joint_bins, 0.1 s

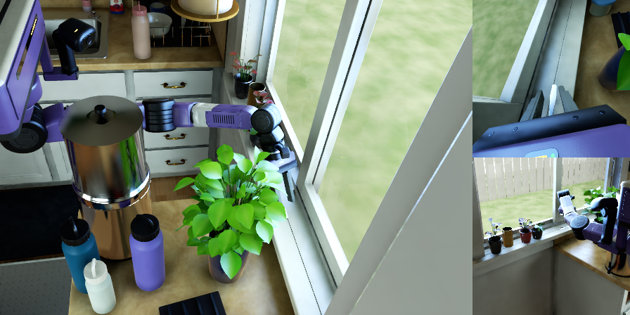R joints -12 84 62 50 97 80 -148, 1043 -228 44, 22 -49 -85, -91 -41 0, 37. Torso joints 396. Camera 659 -981 982, 20 70 -69, 98 -19 9

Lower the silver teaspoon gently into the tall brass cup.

129 128 128 126 128 128 131 86 128
